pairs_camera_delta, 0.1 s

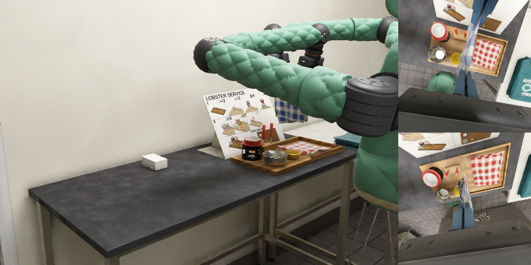R 350 -214 1803, 17 98 7, 75 -18 64, 2. L 430 -192 1713, -15 90 42, 75 -18 63, 3. Base. Camera 583, -1 -97 -25

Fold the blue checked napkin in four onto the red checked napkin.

R: position x=+1 y=+0 z=+1 grip=-2 | L: position x=+1 y=+0 z=+1 grip=-2 | base forward=-2 left=-37 turn_left=+0.1
